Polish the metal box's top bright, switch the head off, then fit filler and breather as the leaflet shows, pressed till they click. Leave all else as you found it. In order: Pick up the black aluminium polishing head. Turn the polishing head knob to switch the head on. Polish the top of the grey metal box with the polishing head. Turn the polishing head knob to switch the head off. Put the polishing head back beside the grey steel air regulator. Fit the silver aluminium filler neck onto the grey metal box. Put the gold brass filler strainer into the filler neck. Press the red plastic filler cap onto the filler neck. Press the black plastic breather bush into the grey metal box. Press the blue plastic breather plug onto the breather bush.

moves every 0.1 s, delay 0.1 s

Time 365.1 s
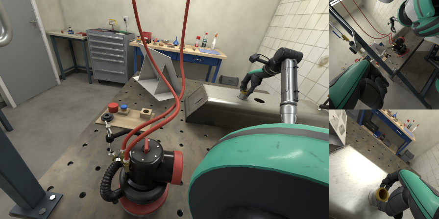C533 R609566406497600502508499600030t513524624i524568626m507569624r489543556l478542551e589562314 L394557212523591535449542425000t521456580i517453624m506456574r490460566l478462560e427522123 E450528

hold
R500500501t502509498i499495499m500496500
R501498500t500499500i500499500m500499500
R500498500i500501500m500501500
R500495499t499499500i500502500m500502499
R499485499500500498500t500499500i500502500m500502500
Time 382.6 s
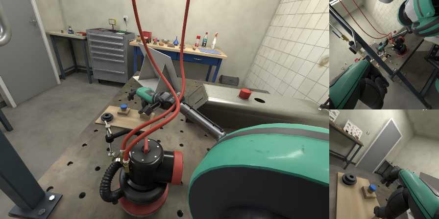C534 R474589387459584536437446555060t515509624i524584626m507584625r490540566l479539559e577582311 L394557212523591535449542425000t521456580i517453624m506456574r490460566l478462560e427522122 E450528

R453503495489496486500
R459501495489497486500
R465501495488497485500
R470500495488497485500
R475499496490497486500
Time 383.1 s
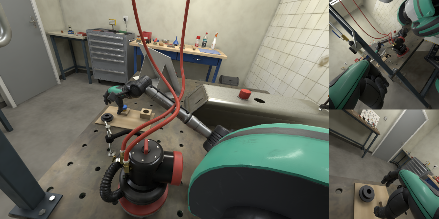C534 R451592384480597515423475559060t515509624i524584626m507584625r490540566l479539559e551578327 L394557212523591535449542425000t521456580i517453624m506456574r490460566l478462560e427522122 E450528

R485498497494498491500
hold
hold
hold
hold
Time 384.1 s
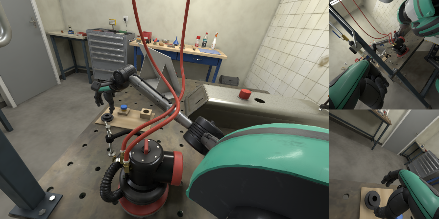C534 R444591382493600505419491558060t515509624i524584626m507584625r490540566l479539559e538575330 L394557212523591535449542425000t521456580i517453624m506456574r490460566l478462560e427522122 E450528

hold
R499513501497500496500
R499526502495500492500
R499528501496500494500
R499520501
R500511500
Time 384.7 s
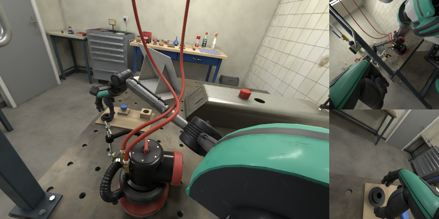C534 R444600382500600500419500558060t515509624i524584626m507584625r490540566l479539559e535575330 L394557212523591535449542425000t521456580i517453624m506456574r490460566l478462560e427522122 E450528

hold
hold
hold
Rt500504501i500498500m500497500
Rt500506501i500496500m500495500
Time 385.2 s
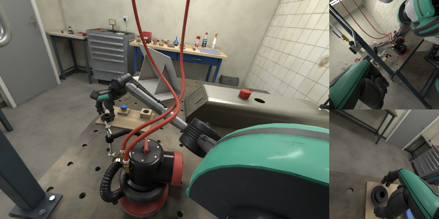C534 R444603383500600500419500558060t515509624i524584626m507584625r490540566l479539559e535576329 L394557212523591535449542425000t521456580i517453624m506456574r490460566l478462560e427522122 E450528

Rt500505500i500496500m500495500
Rt500503500i500495500m500495500
Rt500503500i500495500m500495500
Rt500504500i500495500m500495500
Rt500504500i500494500m500495500
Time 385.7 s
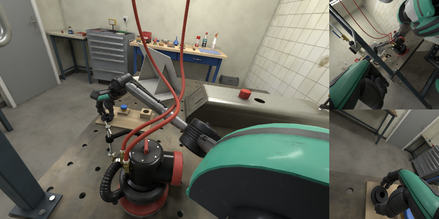C534 R444603383500600500419500558046t515516625i524577626m506576625r490540566l479539559e535576329 L394557212523591535449542425000t521456580i517453624m506456574r490460566l478462560e427522122 E450528

Rt500505500i500494500m500495500
Rt500505500i500494500m500500499
Rt500500499i500494500
Ri500493499
Rt501506499i499496499m500497500
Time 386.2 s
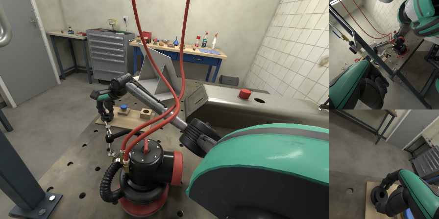C534 R444602383500600500419500558039t515518624i524570626m506574625r490540566l479539559e535576329 L394557212523591535449542425000t521456580i517453624m506456574r490460566l478462560e427522122 E450528

Rt501516498i499495498m500494499r500501498l500501498
Rt502522496i498491497m500491498r500500497l501500497
Ri498489497m500491498r500500497l501500497
Rt502521495i498490497r500500497l501500497
Rr500500497
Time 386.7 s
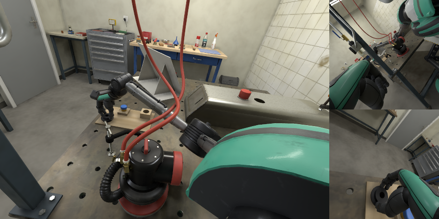C534 R444602383500600500419500558037t515520624i524570626m506573625r491540563l479539556e535576329 L394557212523591535449542425000t521456580i517453624m506456574r490460566l478462560e427522122 E450528

Rr500500497l500500498
Rr500500497l500500498
R500498501t502520495i499487497l500501498
R501488502501498502500t502521495m499493498r499501498l500501498
R501478503503496504500t502522495r499501498
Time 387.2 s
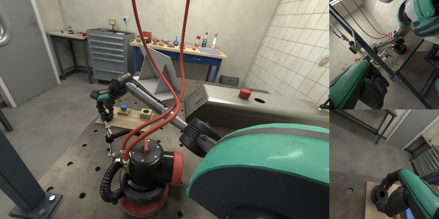C534 R444602383500600500419500558033t515522624i524570625m507570625r491540559l479540553e535576329 L394557212523591535449542425000t521456580i517453624m506456574r490460566l478462560e427522122 E450528

R503475506505493508500l500501499
R504479507506491510500
R504488505504493507500t503522494r500501499l500501499
R501495502
hold
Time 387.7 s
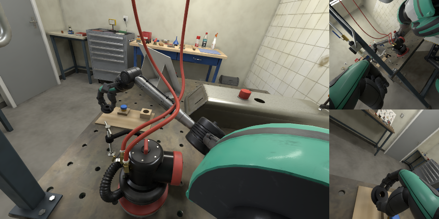C534 R445592386487599507413485548033t514522624i524569625m506570625r490541557l478541551e540575330 L394557212523591535449542425000t521456580i517453624m506456574r490460566l478462560e427522122 E450528

Rr500502499
R501499501500500501500
R506495504503496506500
R513490508505492511500
R523488510506491514500
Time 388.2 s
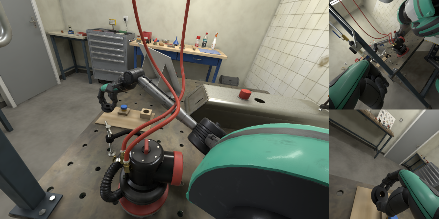C534 R446591387481598509413479544033t514522624i524570625m506570625r490543556l478542551e542575329 L394557212523591535449542425000t521456580i517453624m506456574r490460566l478462560e427522122 E450528

R531488510506492515500
R541488510506494514500
R548488508505497512500
R552490506503501509500
R552492504502503506500
